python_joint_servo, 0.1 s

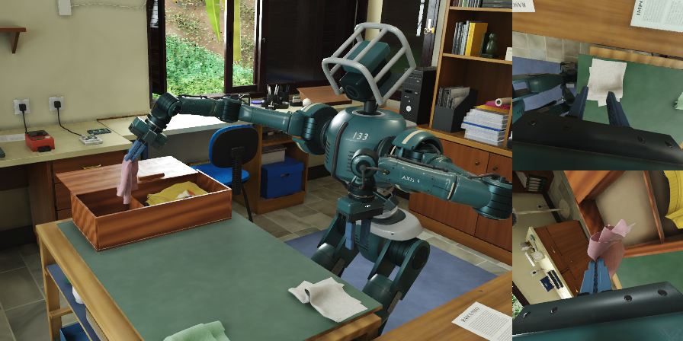R joints 102 46 -89 69 71 -71 -51, 675 -372 276, 60 -15 -79, -77 19 -61, 3. L joints 97 73 -84 125 99 -100 -42, 352 298 193, 0 0 -100, 100 -8 0, 34. Torso joints 348. Base. Camera 1230 1089 764, -55 -77 -32, -82 57 3
right.servo_j([1.774, 0.810, -1.560, 1.210, 1.242, -1.242, -0.896])
right.gripper.move(0.003)
left.servo_j([1.693, 1.279, -1.463, 2.179, 1.734, -1.737, -0.731])
left.gripper.move(0.034)
torso.move(0.348)
base.move(0.000, 0.000, 0.000)

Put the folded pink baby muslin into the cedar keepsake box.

right.servo_j([1.715, 0.824, -1.523, 1.094, 1.289, -1.086, -1.133])
right.gripper.move(0.005)
